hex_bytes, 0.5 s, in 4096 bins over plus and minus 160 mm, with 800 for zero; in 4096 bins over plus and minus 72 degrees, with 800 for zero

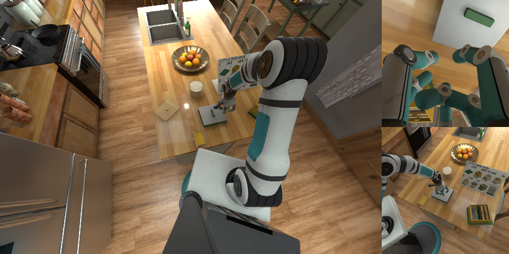R 253 769 508, 16 98 8, 32 -13 94, 38, tips 0 -29 147, 29 -9 147, -13 -17 93, -18 25 147, -27 -9 147. Base. Camera 968, 0 91 42, 100 0 0

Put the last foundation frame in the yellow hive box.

BEA3B37E08C5690497C2A800800800800800800800800800800800800800800800800800800
